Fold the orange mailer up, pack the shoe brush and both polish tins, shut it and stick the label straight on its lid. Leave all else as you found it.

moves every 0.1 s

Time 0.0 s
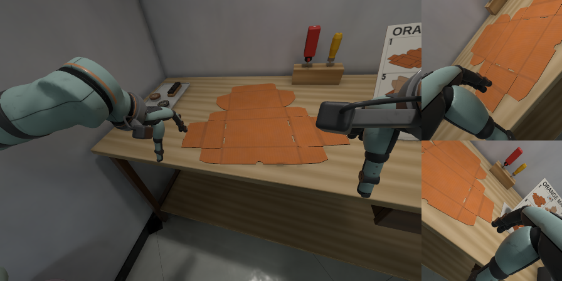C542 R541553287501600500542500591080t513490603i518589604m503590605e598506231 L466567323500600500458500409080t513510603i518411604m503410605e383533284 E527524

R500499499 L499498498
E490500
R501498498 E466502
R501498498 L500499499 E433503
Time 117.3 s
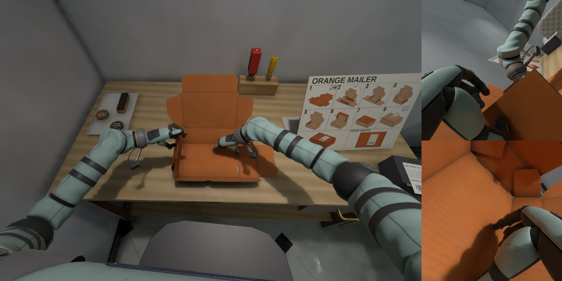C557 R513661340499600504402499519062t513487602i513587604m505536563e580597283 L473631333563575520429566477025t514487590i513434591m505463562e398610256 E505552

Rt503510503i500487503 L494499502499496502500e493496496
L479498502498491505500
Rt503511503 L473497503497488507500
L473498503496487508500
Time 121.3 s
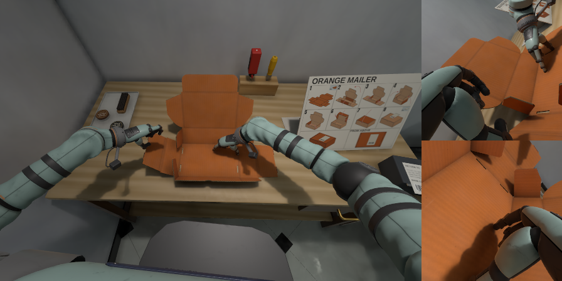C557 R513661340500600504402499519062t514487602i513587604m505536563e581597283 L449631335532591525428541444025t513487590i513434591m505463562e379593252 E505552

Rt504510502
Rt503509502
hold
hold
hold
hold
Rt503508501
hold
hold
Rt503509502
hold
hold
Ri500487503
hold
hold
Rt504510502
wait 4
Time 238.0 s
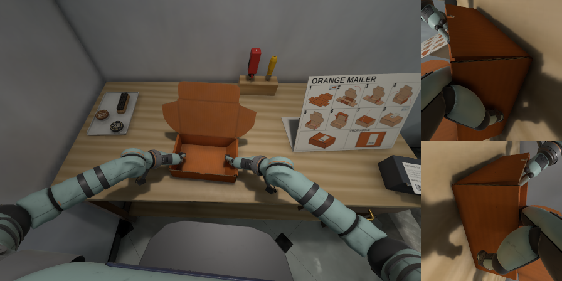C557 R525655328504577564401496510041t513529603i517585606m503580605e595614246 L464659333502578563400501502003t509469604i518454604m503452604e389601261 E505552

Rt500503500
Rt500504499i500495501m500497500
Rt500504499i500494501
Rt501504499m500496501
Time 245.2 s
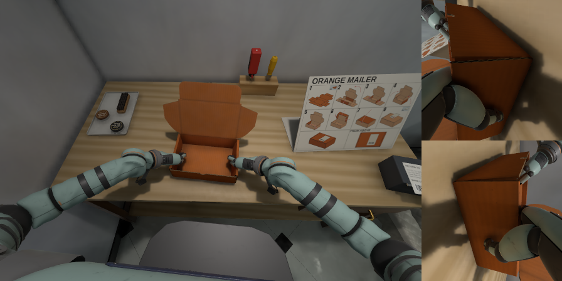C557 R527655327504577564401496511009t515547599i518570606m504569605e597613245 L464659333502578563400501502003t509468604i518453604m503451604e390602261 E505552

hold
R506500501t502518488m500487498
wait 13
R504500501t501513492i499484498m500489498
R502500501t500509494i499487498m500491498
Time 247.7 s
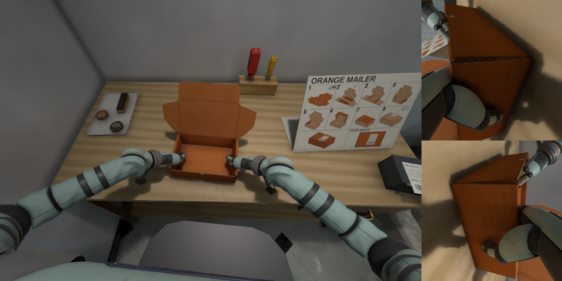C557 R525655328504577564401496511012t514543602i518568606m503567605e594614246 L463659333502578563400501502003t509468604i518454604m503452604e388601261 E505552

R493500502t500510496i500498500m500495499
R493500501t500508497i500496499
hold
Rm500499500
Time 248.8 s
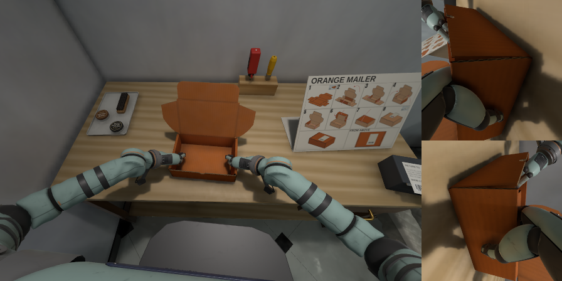C557 R524655328504577564401496511008t512541603i517561605m504561604e593614246 L463659333501578563400500501003t509469604i518454604m503452604e388601261 E505552

Rm500491498
Ri500487497
Rt506532480i500490497
hold
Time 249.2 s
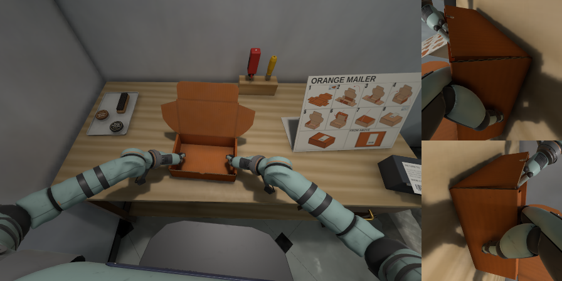C557 R524655328504577564401496511004t512543603i517558604m503559604e593614246 L463659333501578563400500501003t509469604i518454604m503452604e388601261 E505552

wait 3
Rt506526485i500494499m500496499 Lt507472487i499513494m501506498
R495500501t505522488i501497499m500497499 Lt506477490i499510496m501505499
Rt504519491i501499500m500498500 Lt506480492i498508497m501504499
R496501501t504516492i500501500m500499500 Lt505482493i497507497m500503498
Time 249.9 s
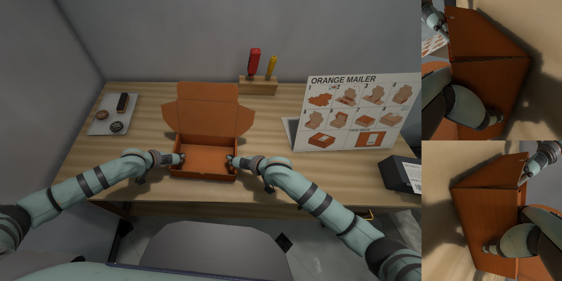C557 R524655328504577564401496511005t512543604i518560604m503560604e593614246 L463659333501578563400500501004t509470604i518454604m504452604e388601261 E505552

R496505501t504514493i500501500 L499510501t505484494i499506498m500502499
R496509501t504513494i500501500m500499499 Lt505485495i500505498
R496510501t505512495i500501500 Lt505486496i500504499
R496511501t503509496 L500509501m500501500
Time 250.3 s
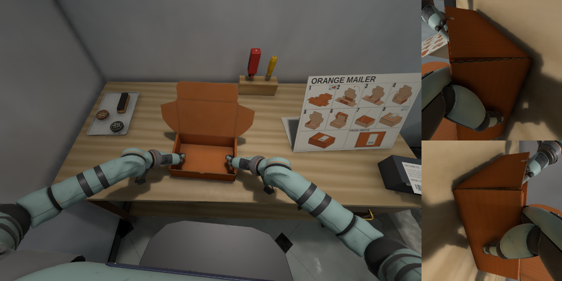C557 R524656328503577564401495511006t511542603i517561605m503561604e594614247 L463659333501578562400500502005t508471604i518454604m504452604e389601262 E505552

R497513501 L500508501t505486496i500503499
R498514502t503510496i500501500m500500501 L500507501t505486496
Lt505487496
R499513502t504510496m500501500
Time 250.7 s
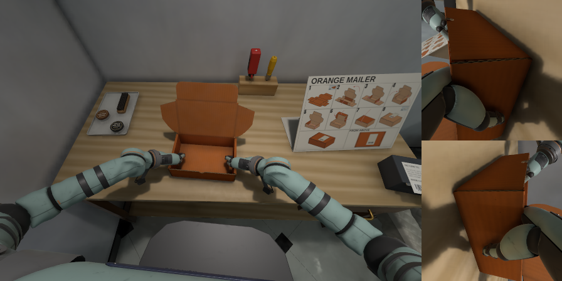C557 R523657328502578562401494511008t509540604i517562605m503561605e594614248 L463659334501578563400500502005t509471604i518454604m503452604e389601262 E505552

hold
hold
Rt505510497
Ri500501500
R500500502500500500500 L499501502500500500500
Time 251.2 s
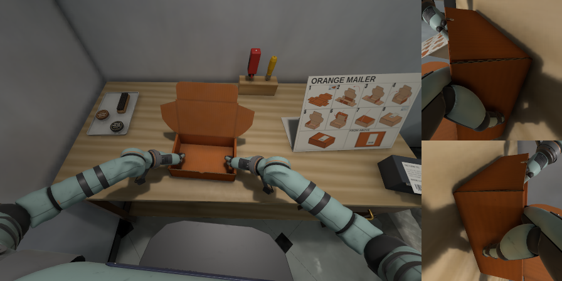C557 R523657328502579562401494511010t509540604i517563605m503561604e594614248 L463659333501578563400500502005t509471604i518454604m503452604e389601262 E505552

hold
Rt504512496i500497500m500497500 L500501502
R498501500 Lt504489497
hold
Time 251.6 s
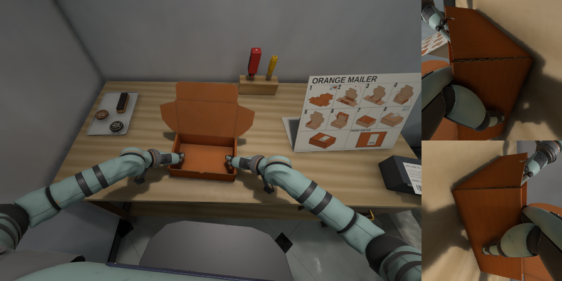C557 R523656327502579561401493511007t511541604i517561605m503561605e594614247 L463658333501578562400500501005t510470604i518453604m503452605e388601261 E505552

Lm500502499
hold
R498507499502499499500 L502505499502501499500
R498514499504499497500 L503509499503502498500
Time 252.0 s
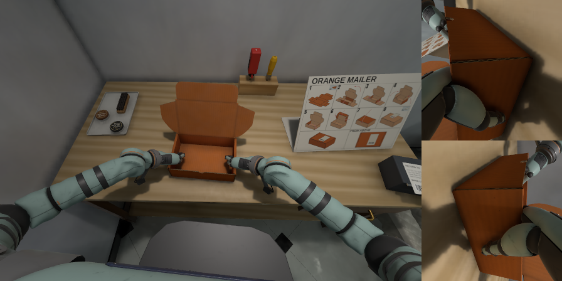C557 R523657328502578562401494511007t511540604i517560605m503560605e594614247 L463659333502578563400501502006t509472605i518454604m503452604e389601261 E505552

R498516498504499497500 L503509499t503488496
L502509499502501500500t505486496
R499515500503499497500 Lt505486496
hold
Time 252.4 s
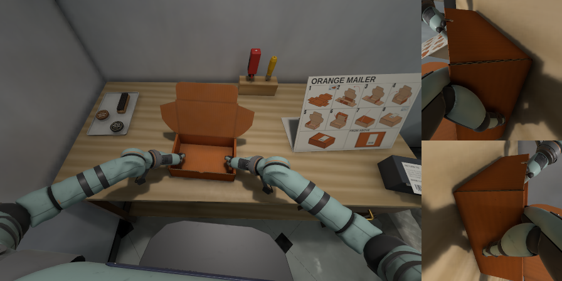C557 R523657328502579562401494511007t509540604i517560605m503559604e594614248 L463659333502578563400500502006t508473605i518455604m503453604e389601262 E505552

Rt504512496 Lt505487496i500501499
R499514500t502505499 L501507501503501498500t502494499i500501500
R499512501505499497500t501500500m500501500 L501505501503502498500t500501500i500499500
R498510501t500499500i500501500 L500503501503503498500m500499500
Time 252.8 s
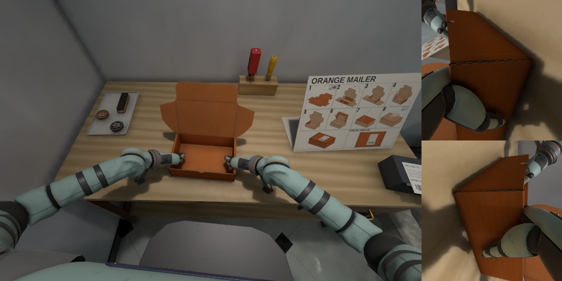C557 R522657328501579561401494510009t509538605i517560605m503559604e594614248 L463659333504578563400502504008t508475605i518455603m503453604e388600263 E505552

R498508501t500499500i500502500m500503500 L500501502503503498500t500501500i500498500m500497500
R498506501t500499500i500503500m500503500 L499499502503503498500t500501499i500497500m500496500
R499504501t500498499i500505500m500504500 L499497501502503498500t500502499i500495500m500495500
R499502501t502486499i500510501m500509501 L499495501502503498500t502508499i500488501m500490501
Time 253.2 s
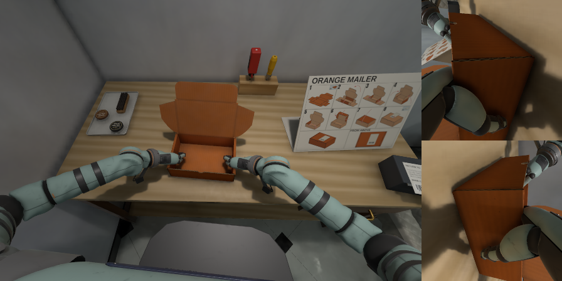C557 R522656327502578562401495510016t509535605i517565605m503564605e594614247 L463658333507577563400503507015t508478604i518451603m503449604e386597265 E505552

R498500501t503477498i500510501m500510501 L499494501502503498500t504510499i500487501m500489501
R497489500503500498500t503481499i500506500m500506500 L499484500t503506500i500490501m500491501
R497474499t502490500i500501500m500501500 L499470499499501499500t502502500i500494501
R498468500496500500500i500498500m500497500 L499467499494501500500
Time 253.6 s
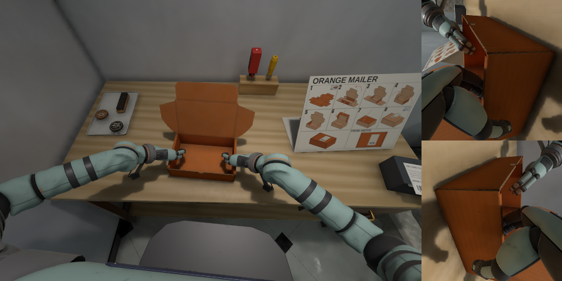C557 R521649327503578563401496509043t512516604i518572605m503571605e594614247 L463649333510578562401505510034t512485604i518438605m503438605e383592266 E505552

R499472500489500500500i500496500m500496500 L500472500489501502500t501499500
R500477501485499500500i500496500m500496500 L501477501485501503500
R500479502484499501500i500495500m500496500e503484528 L501479501483501503500
R500479502483500501500i500495500m500496500e502484527 L501479502483501502500
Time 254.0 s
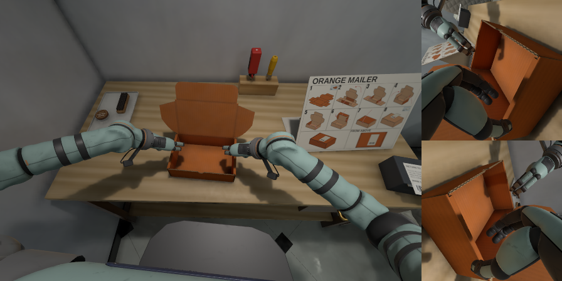C557 R521640327502589545400497509038t513515604i518567606m503566605e596608257 L463640333507590544401503510034t513484604i518438605m503438605e381580275 E505552

R501480501483500500500i500495500m500496500 L501480501484501502500
R501486500488499500500 L500486500488500502500
Rm500499500
hold
